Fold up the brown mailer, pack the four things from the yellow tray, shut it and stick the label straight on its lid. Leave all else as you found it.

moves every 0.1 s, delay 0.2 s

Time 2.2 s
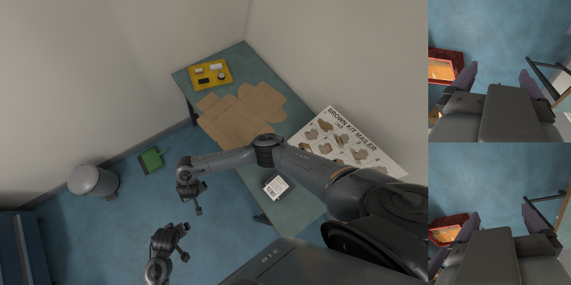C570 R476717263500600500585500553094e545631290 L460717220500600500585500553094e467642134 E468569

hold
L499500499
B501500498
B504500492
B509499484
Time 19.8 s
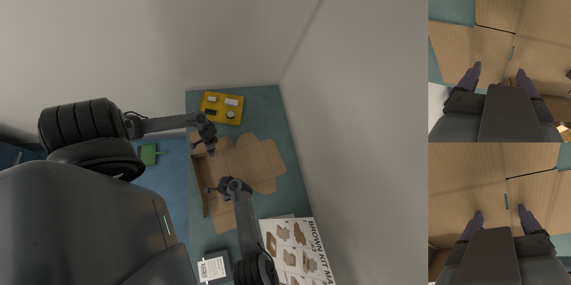C570 R514745269500600500530500405080e528636205 L496738329501600496530495405080e426640314 E566569

L539508523498500499500
L529507517
L517507510
L507510504
L502511500
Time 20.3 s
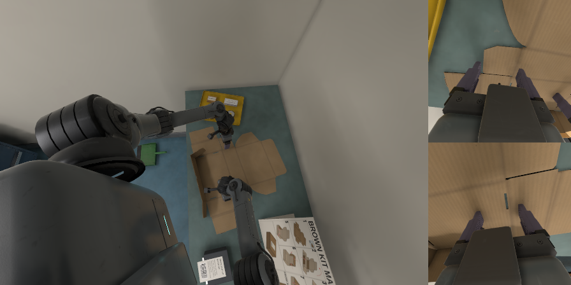C570 R514745269500600500530500405080e528636205 L517741341503600491529491405080e450641319 E566569

L500507495
L502501492
L501499493501500500500
L501495494503500501500
L501492494506500502500
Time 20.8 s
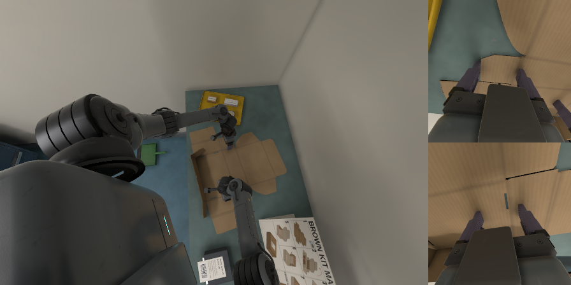C570 R514745269500600500530500404080e528636205 L519745340502600493529492405082e454641318 E566569

L501491493507500502500
L501495493504501501500
L501499494501501500500
hold
hold
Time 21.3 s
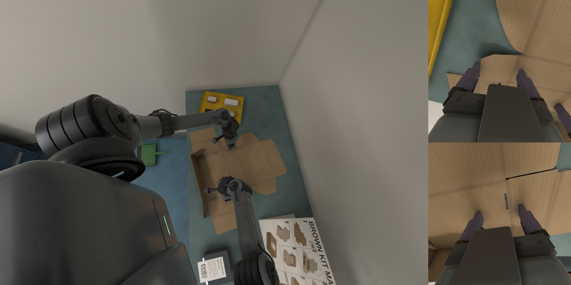C570 R514745269500600500530500404080e528636204 L520741340499600504530504405082e450642317 E566569

L501496493502500501500
L501493493504500501500
L499499501497500499500
L496507509489501497500
L496513509487500496500
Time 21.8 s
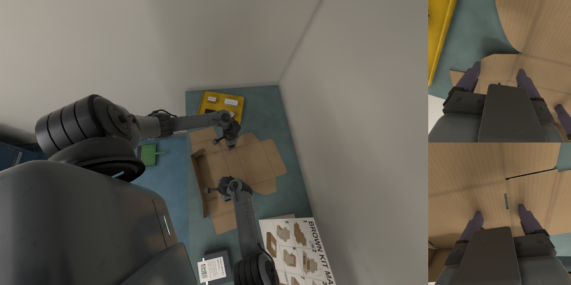C570 R514745269500600500530500405080e528636205 L520739339497599510530510405081e449642317 E566569

L498514505488500496500
L501509497492500497500
L502501494496500499500
L501494494494500498500
L501488495489500497500
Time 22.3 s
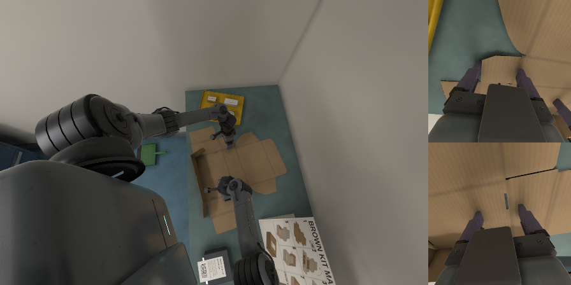C570 R514745269500600500530500405080e528636205 L519744341503599490529490405080e455641319 E566569

L501483495487500496500
L501480494487500496500
L501481493489501497500
L501482492491501497500
L502483490494500498500
